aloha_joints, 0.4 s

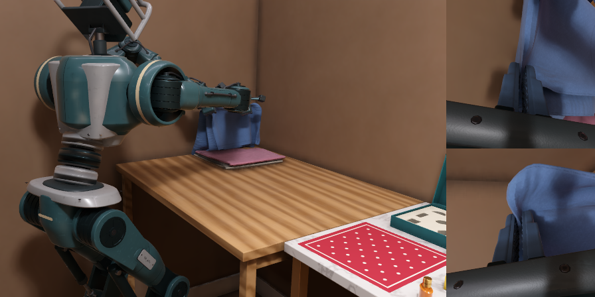R joints 83 11 -88 46 -142 21 120, 799 -47 975, 90 31 -31, -17 -41 -90, 6. L joints 113 -2 -127 83 51 -76 53, 633 25 978, 87 29 -40, -21 -51 -83, 6. Torso joints 324. Base. Camera -847 -1027 1227, 81 54 -23, 56 -83 2
[1.968, -0.034, -2.218, 1.456, 0.882, -1.319, 0.919, 0.05, 1.450, 0.187, -1.527, 0.798, -2.473, 0.367, 2.091, 0.06, 0.324, 0.000, 0.000, 0.000]

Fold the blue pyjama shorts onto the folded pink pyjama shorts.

[1.970, -0.034, -2.217, 1.459, 0.883, -1.322, 0.919, 0.04, 1.449, 0.186, -1.525, 0.795, -2.478, 0.367, 2.095, 0.05, 0.324, 0.000, 0.000, 0.000]
